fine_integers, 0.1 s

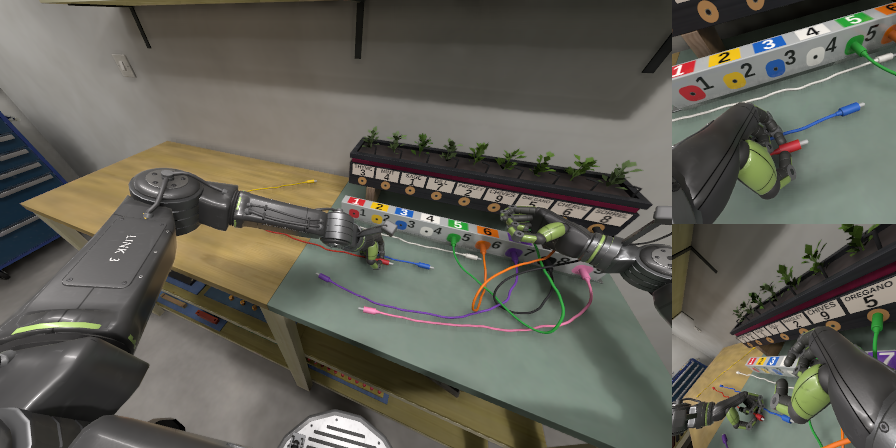R 533 -270 167, -1 98 -21, 100 1 -1, 9, tips 17 30 106, 18 65 108, 6 43 74, -9 40 66, -21 39 59. L 506 -31 0, -14 -42 -90, -99 14 10, 1, tips 18 -35 106, 19 -58 108, 7 -44 68, -10 -40 60, -21 -40 54. Base. Camera 105 15 502, 72 15 -68, 20 -98 0
53258,-27048,16671,-13556,-13567,-10871,874,1720,3017,10616,1754,6457,10758,645,4325,7426,-945,4027,6596,-2145,3886,5949,50606,-3094,35,18110,-20365,3100,107,1790,-3509,10577,1899,-5838,10756,657,-4392,6770,-958,-3972,6020,-2111,-3976,5444,0,0,0

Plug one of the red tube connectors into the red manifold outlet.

53268,-27048,16666,-13557,-13566,-10871,882,1689,2995,10608,1732,6427,10752,640,4349,7379,-952,4046,6537,-2165,3940,5934,50562,-3161,2049,18588,-19651,3226,0,1890,-4604,9975,2025,-4741,10146,657,-4391,6557,-959,-4029,5757,-2111,-4080,5241,7,7,1
